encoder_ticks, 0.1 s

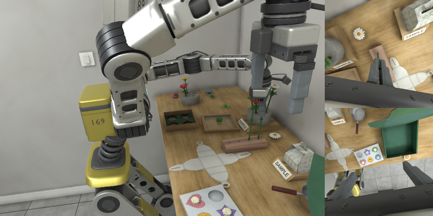R joints 1 141 6 69 139 -111 -9, 323 -461 1243, 0 0 -100, 0 -100 0, 110. L joints 97 -6 -89 43 -87 90 10, 563 -46 960, 9 -6 -99, -63 -78 -1, 4. Torso joints 348. Base. Camera 80 -827 1418, 9 90 -43, 99 -14 -9
2063,3656,2113,2837,3624,787,1945,110,3153,1978,1039,2532,1058,3067,2163,4,348,0,0,2048

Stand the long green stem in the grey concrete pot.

2062,3657,2114,2837,3625,787,1945,110,3188,2005,1055,2550,1075,3104,2178,0,348,0,0,2048
